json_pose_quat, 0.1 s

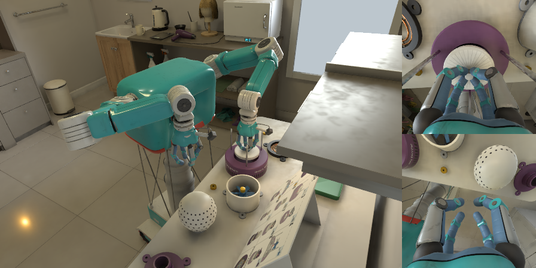R 401 -275 216, 0 0 -100, -38 -92 0, 28, tips 0 -21 123, 20 0 123, 0 21 123, -21 0 123. L 427 28 98, -1 0 -100, 78 -63 -1, 9, tips 0 11 123, 11 0 123, 0 -11 123, -12 0 123. Base. Camera 944 -755 783, -59 59 -55, 74 67 -6
{"right": {"position": [0.401, -0.275, 0.216], "rotation": [0.001, -0.981, 0.195, 0.002], "gripper": 0.028, "thumb": [0.000, -0.021, 0.123], "index": [0.020, 0.000, 0.123], "middle": [0.000, 0.021, 0.123], "ring": [-0.021, 0.000, 0.123]}, "left": {"position": [0.427, 0.028, 0.098], "rotation": [0.001, -0.902, -0.431, 0.005], "gripper": 0.009, "thumb": [0.000, 0.011, 0.123], "index": [0.011, 0.000, 0.123], "middle": [0.000, -0.011, 0.123], "ring": [-0.012, 0.000, 0.123]}, "base": [0.000, 0.000, 0.000]}

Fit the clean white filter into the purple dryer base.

{"right": {"middle": [0.000, 0.021, 0.124]}, "left": {"position": [0.427, 0.028, 0.095], "rotation": [0.000, -0.902, -0.431, 0.005], "gripper": 0.000, "thumb": [0.000, -0.010, 0.108], "index": [-0.018, 0.000, 0.100], "middle": [0.000, 0.018, 0.101], "ring": [0.018, 0.000, 0.100]}}
